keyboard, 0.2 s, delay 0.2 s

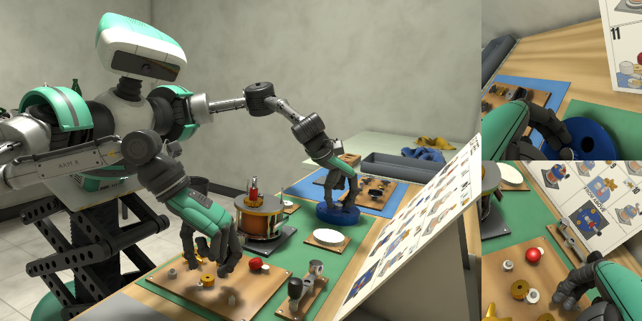R -37 315 524, 0 100 0, 99 0 -11, 33, tips 15 23 125, 24 71 126, 6 71 126, -10 40 66, -21 39 59. L 272 323 859, 0 100 0, -94 0 -35, 32, tips 15 -23 124, 24 -70 125, 6 -71 125, -10 -40 66, -22 -39 60. Base. Camera 356, 1 25 97, 100 -5 0

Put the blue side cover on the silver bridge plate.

R> x1 L> x11 thumb 0 -1 0 index 0 2 0 middle 0 2 0
